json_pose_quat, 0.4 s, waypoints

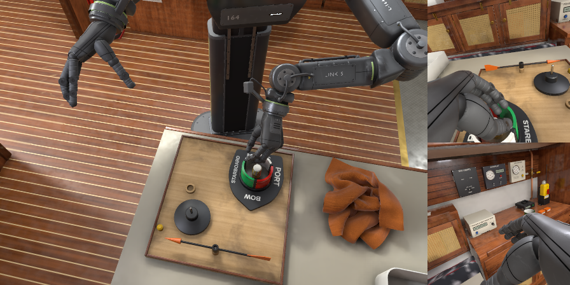R 483 -347 412, 74 22 -63, 35 -93 10, 81, tips 13 -10 103, 18 89 104, 3 90 105, -11 90 102, -24 88 86. L 466 -62 118, 8 -48 -87, -100 -9 -4, 13, tips 13 -27 104, 20 -52 105, 5 -52 105, -8 -34 51, -18 -33 46. Base. Camera 878 -192 842, -53 5 -85, 11 99 -1
{"right": {"position": [0.483, -0.347, 0.412], "rotation": [0.033, -0.885, -0.184, -0.427], "gripper": 0.081, "thumb": [0.013, -0.010, 0.103], "index": [0.018, 0.089, 0.104], "middle": [0.003, 0.090, 0.105], "ring": [-0.011, 0.090, 0.102], "little": [-0.024, 0.088, 0.086]}, "left": {"position": [0.466, -0.062, 0.118], "rotation": [0.155, 0.710, -0.657, 0.202], "gripper": 0.013, "thumb": [0.013, -0.027, 0.104], "index": [0.020, -0.052, 0.105], "middle": [0.005, -0.052, 0.105], "ring": [-0.008, -0.034, 0.051], "little": [-0.018, -0.033, 0.046]}, "base": [0.000, 0.000, 0.000]}

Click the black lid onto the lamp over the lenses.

{"right": {"position": [0.484, -0.347, 0.412]}, "left": {"position": [0.551, -0.166, 0.100], "rotation": [0.270, 0.717, -0.520, 0.377], "index": [0.020, -0.051, 0.105], "ring": [-0.008, -0.033, 0.055], "little": [-0.018, -0.033, 0.048]}}
